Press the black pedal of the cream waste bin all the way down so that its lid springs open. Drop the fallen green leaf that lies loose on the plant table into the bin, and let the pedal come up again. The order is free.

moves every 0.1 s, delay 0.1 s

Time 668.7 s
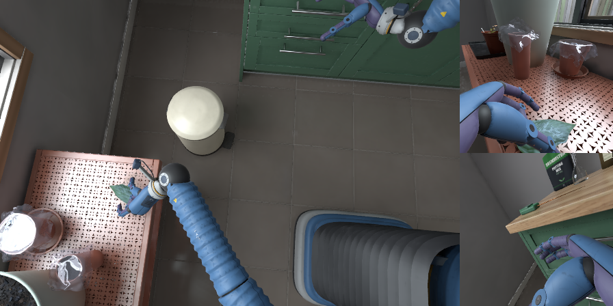C578 R563664380406534495495501600116t515473639i523611642m506611642r489611637e669540366 L416730265434571526536500593053t515506642i515412642m506466580r491469571e531672175

hold
hold
hold
L501499499
L501501498e499495505
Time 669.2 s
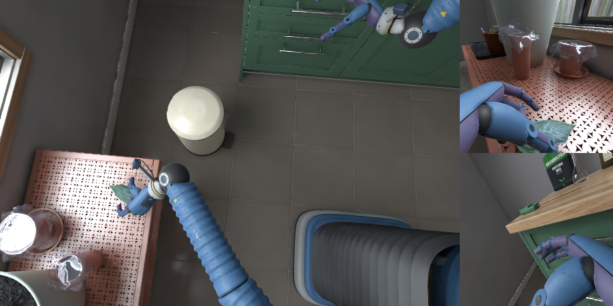C578 R563664380406534495495501600116t515473639i523611642m506611642r489611637e668540366 L416729265434571526537500593053t515506642i515412642m506466580r491469571e531672175

L500502497e498493504
L499501497e498494505
L500502497501500500500e499495505
L500502497e499495505
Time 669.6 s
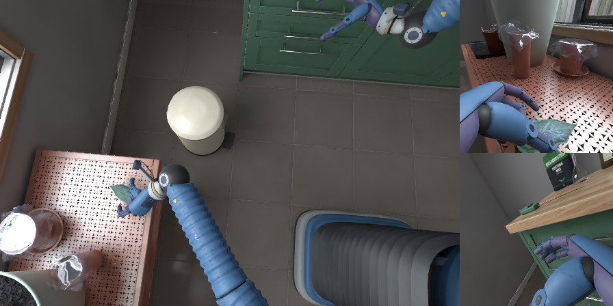C578 R563664380406534495495501600116t515473639i523611642m506611642r489611637e668540366 L416731264434571526537500593053t515506642i515412642m506466580r491469571e529670174

L500501498e499494507
L501502498e500495508
L500501499e501497508
L500501499e503499509
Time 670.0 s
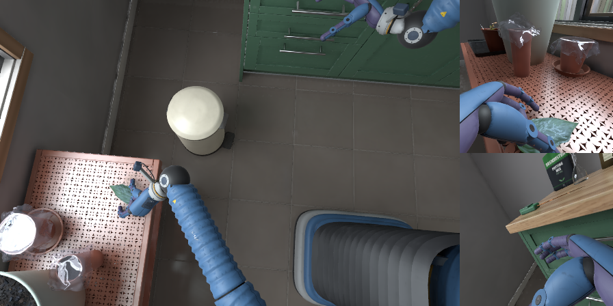C578 R563664380406533495495501600116t515473639i523611642m506611642r489611637e668540366 L416733264434571526536500593053t515506642i515412642m506466580r491469571e528669174

L502503499e504501509
L501501499e503500509
L501501499
L501497499
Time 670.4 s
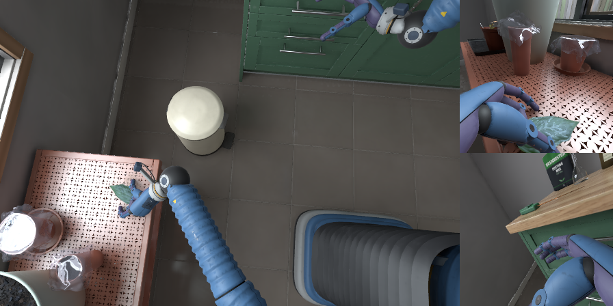C578 R564664380406534495495501600116t515473639i523611642m506611642r489611637e668540366 L416734264434571526536500593053t515506642i516411642m506466580r491469571e529669175

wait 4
L501498499
Lt500499500i500502500
L501499499t500496501i500505500
L501500500t500496501i500505500
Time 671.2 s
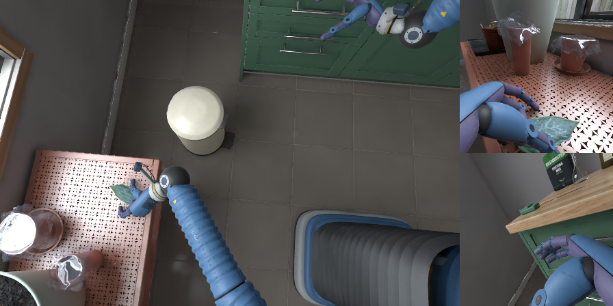C578 R563664380406534495495501600116t515473639i523611642m506611642r489611637e668540366 L416734264434571526537500593052t515506642i515412642m506466580r491469571e528669174

L501500500t500495501i500505500
Lt500496500i499505500
L501500499t500496500i499505500
Lt500495501i499505500
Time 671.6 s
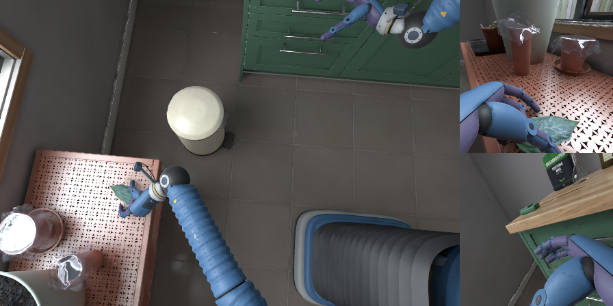C578 R563664380406533495495501600116t515473639i523611642m506611642r489611637e668540366 L415734264434571526536500593044t515500643i516416642m506466580r491469571e529669175

Lt499495501i499505500
Lt499495501
Li499505500
Lt499496500i499505500
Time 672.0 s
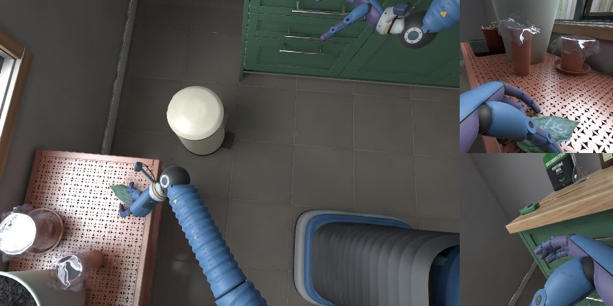C578 R563664380406534495495501600116t515473639i523611642m506611642r489611637e668540366 L416734263434571526537500593039t515495644i516418642m506465580r491469571e529669175

hold
Lt499496500i499505500
Lt499495501i499505500
Lt499495501i499505500
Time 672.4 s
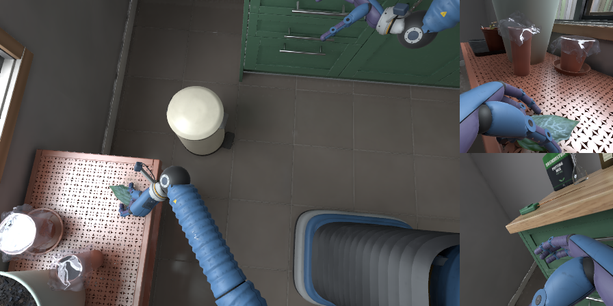C578 R563664380406534495495501600116t515473639i523611642m506611642r489611637e668540366 L416734264434571526537500593035t515493644i516420642m506465580r491469571e529669175

Li499505500
Lt499501500i499501500
Lt500490501i500511498m500501499r500500498
Lt500478502i501522495m500500496r500500496
Lt501468501i502529491
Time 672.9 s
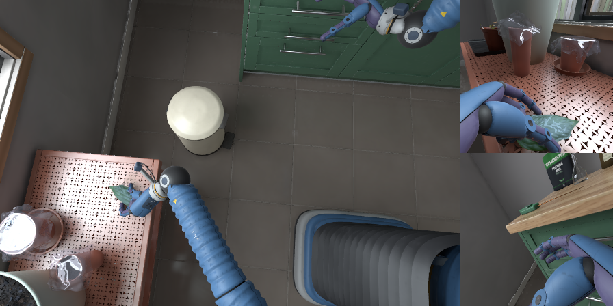C578 R563664380406534495495501600116t515473639i523611642m506611642r489611637e668540366 L416734264434571526537500593031t516490644i516424642m506465580r491469569e529669175

Lm501500496r500500496
L501501500500500500500t500471498i501525492m501500496r500499496
Lt499474498i501519495m501500496
Lt499473497i501519495m500500496r500499497
